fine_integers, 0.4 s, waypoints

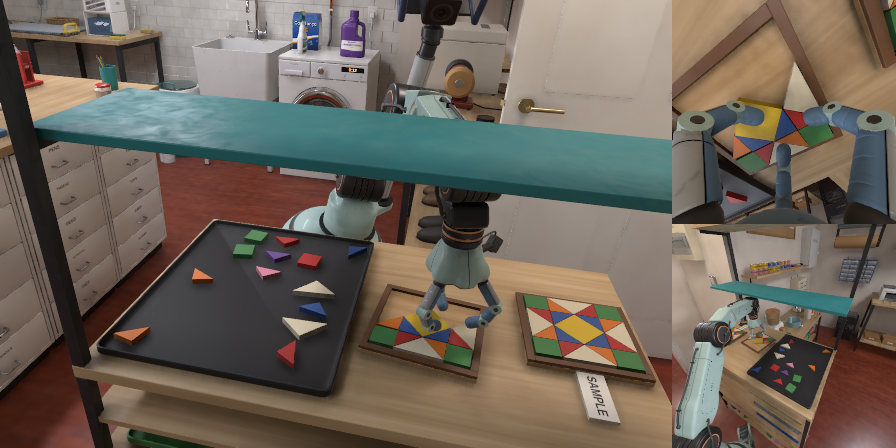R 486 -368 41, 3 0 -100, 78 -62 2, 48, tips 0 -32 133, 28 16 133, -28 16 133. Base. Camera 776 -973 547, -59 66 -47, 73 69 4
48580,-36849,4076,28169,13638,412,4799,0,-3207,13300,2784,1567,13291,-2789,1561,13294,0,0,0

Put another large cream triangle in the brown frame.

37359,-47133,3470,29530,10718,205,4821,0,-3200,13300,2826,1584,13283,-2802,1564,13286,1,16,-1
